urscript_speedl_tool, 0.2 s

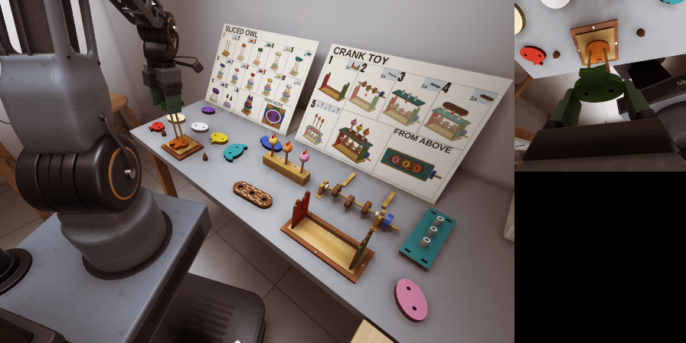R -262 319 644, -11 99 -13, 74 0 -68, 69. Base. Camera 1227, -1 67 75, 100 2 0

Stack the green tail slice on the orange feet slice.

speedl(in_tool([0.012, 0.005, 0.066, 0.02, -0.22, 0.04]), a=5)
rq_move(73)
set_base([0.000, 0.000, 0.00])
